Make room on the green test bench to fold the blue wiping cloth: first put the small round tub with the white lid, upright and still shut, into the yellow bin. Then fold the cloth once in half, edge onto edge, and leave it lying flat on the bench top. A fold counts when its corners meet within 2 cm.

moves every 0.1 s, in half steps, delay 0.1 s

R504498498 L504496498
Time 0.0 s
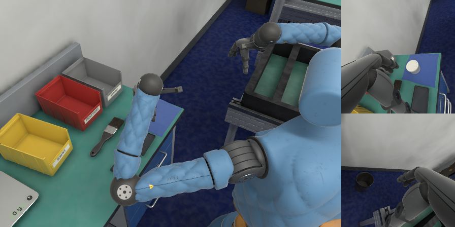C546 R575667492500600500470500595096t517487622i529606624m506607625r482607621e661629477 L486676434500600500530500405096t517513622i529394623m506393625r482393621e476674351

R504502498 L504502498
R503514501e496520506 L502514499e499518507
R501528502e495536512 L502528499e497538513
R501540502e495548516 L501538502e497552517
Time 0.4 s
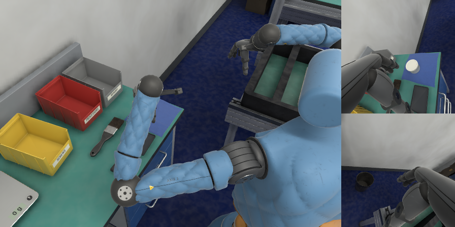C546 R575670492500600500470500595096t517487622i529606624m506607625r482607621e661630478 L486679434500600500530500405096t517513622i529394623m506393625r482393621e476676351

R502546499e495552518 L501546502e498562519
R504556498498500501500e496556520 L504554498500500500500e501574520
R504554498e494554521 L504552498e501568520
R502540499e495546516 L502538499e497552517
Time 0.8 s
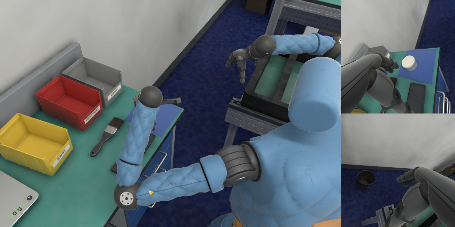C546 R575682493500600499470501595096t517487622i529606624m506607625r482607621e661642482 L486691435501600500530500405096t517513622i529394623m506393625r482393621e476691355

R502536499e495544516 L503536496498500501500e496550515
R504538498e493546517 L503538496e496550515
R504540498e494548519 L502540499e498552514
R504536498e493544517 L502536499e498550514
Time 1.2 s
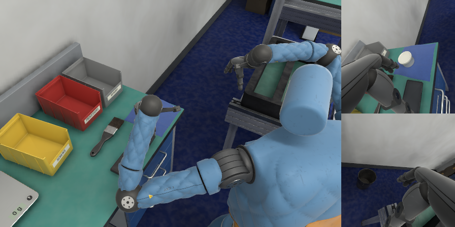C546 R575691493500600499470501595096t517487622i529606623m506607625r482607621e660652485 L486700435500600499530499405096t517513622i529394623m506393625r482393621e475704359

R504532498e494540514 L503534496e497548513
R503536496e493542517 L505536496e497550513
R503536496e491544518 L503536496500500500500e498550514
R503526496502500499500e492538515 L503526496e495540513
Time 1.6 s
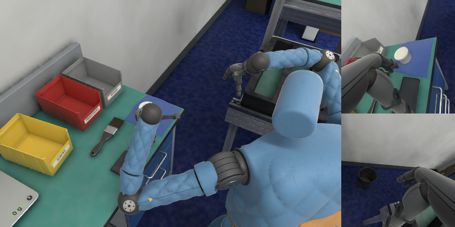C546 R575700493500600499470501595096t517487622i529606623m506607625r482607621e659661489 L486709434500600499530499405096t517513622i529394623m506393625r482393621e475715362

R504510494e492528511 L505512496e493524512
L505498496e494508505
Le499500498
hold
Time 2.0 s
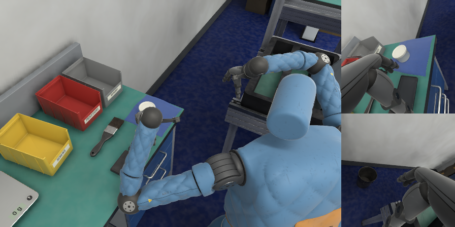C546 R575702492500600500470500595096t517487622i529606623m506607625r482607621e658666491 L486711434500600500530500405096t517513622i529394623m506393625r482393621e474721365

L502500499500500500500
hold
Le499496494
R504498498501500502500 L502498499e499486480
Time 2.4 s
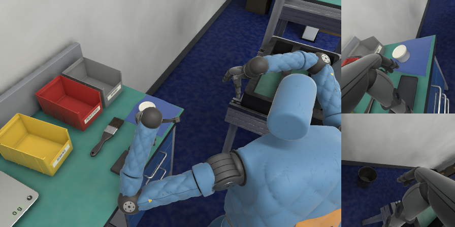C546 R575702492501600500470501595096t517487622i529606623m506607625r482607621e658666491 L486711434500600500530500405096t517513622i529394623m506393625r482393621e474721364

Le499478471
Le499474467
R502498499 Le500474469
Le501476475
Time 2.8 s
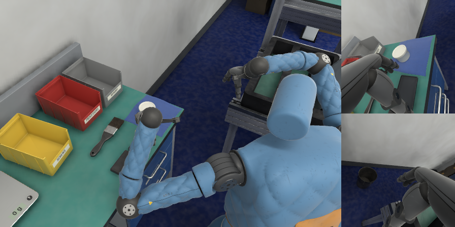C546 R576702492500600500470500595096t517487622i529606623m506607625r482607621e658666491 L486711434500600500530500405096t517513622i529394623m506393625r482393621e474717359

Le501480479
Le501480479
Le501480479
Le501482484
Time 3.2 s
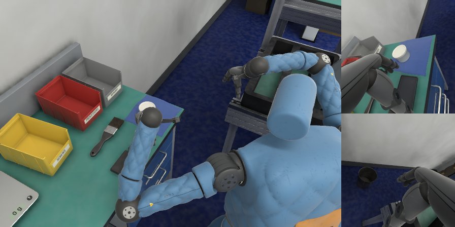C546 R575702492500600500470500595096t517487622i529606623m506607625r482607621e658666491 L486711434500600500530500405096t517513622i529394623m506393625r482393621e475713354

Le501482488
Le502480486
Le503478483
hold
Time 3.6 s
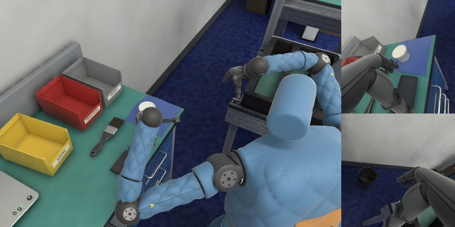C546 R575702492500600500470500595096t517487622i529606623m506607625r482607621e658666491 L486711434500600500530500405096t517513622i529394623m506393625r482393621e475709351

Le501486488
Le502482486
Le502478486
hold
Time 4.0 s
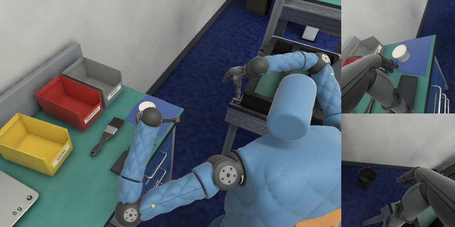C546 R575702492500600500470500595096t517487622i529606623m506607625r482607621e658666491 L486711434500600500530500405096t517513622i529394623m506393625r482393621e476706348

Re499502503 Le502484490
Re499502503 Le505480487
Le505480487
Le504484489
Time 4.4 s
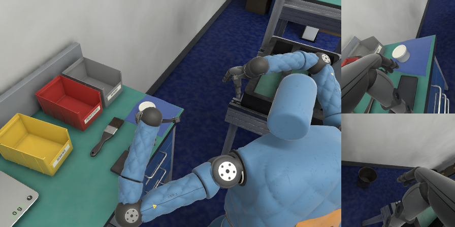C546 R575702492500600500470500595096t517487622i529606624m506607625r482607621e658666491 L486711434500600500530500405096t517513622i529394623m506393625r482393621e477702345

Le505478487
Le506476486
Le506476486
Le506476486
Le506474486
Le508464480
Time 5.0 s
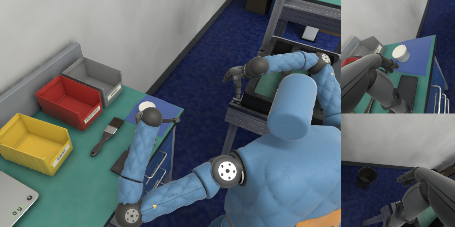C546 R575702492500600500470500595096t517487622i529606623m506607625r482607621e658666491 L486711434500600500530500405096t517513622i529394623m506393625r482393621e477702345

hold
hold
L500492513503496501500
L500490531504492503500e480498541
